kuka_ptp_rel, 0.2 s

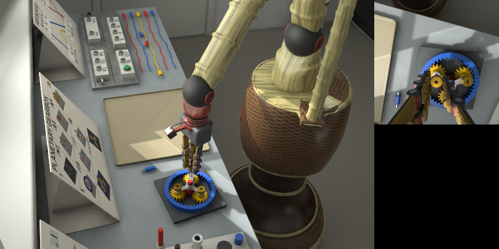R joints -56 10 37 91 0 42 -165, 339 451 97, 0 0 -100, -65 76 0, 21. Torso joints 138. Base. Camera 265 1357 1085, 8 -73 -67, -99 -14 4

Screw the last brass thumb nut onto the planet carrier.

GRIP(0.5)
